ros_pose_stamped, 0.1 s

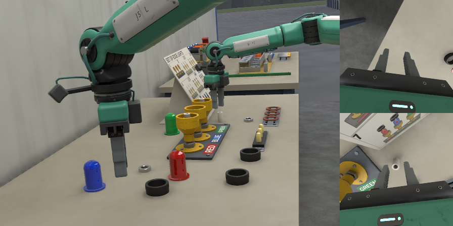R 605 -559 70, 0 1 -100, -37 -93 -1, 34. L 603 405 182, 0 1 -100, 36 -93 -1, 34. Base. Camera 297 1076 442, 29 -93 -23, -96 -28 -8
right_pose: {position: {x: 0.6048, y: -0.5585, z: 0.0698}, orientation: {x: -0.982, y: 0.191, z: 0.001, w: 0.003}}
right_gripper: {position: 0.0341}
left_pose: {position: {x: 0.6032, y: 0.4048, z: 0.1816}, orientation: {x: -0.983, y: -0.182, z: 0.000, w: 0.003}}
left_gripper: {position: 0.0342}
base: {forward: 0.0000, left: 0.0000, turn_left: 0.000}

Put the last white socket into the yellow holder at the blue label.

right_pose: {position: {x: 0.5978, y: -0.5519, z: 0.0614}, orientation: {x: -0.982, y: 0.191, z: 0.001, w: 0.003}}
left_pose: {position: {x: 0.6031, y: 0.4046, z: 0.1817}, orientation: {x: -0.983, y: -0.182, z: 0.000, w: 0.002}}
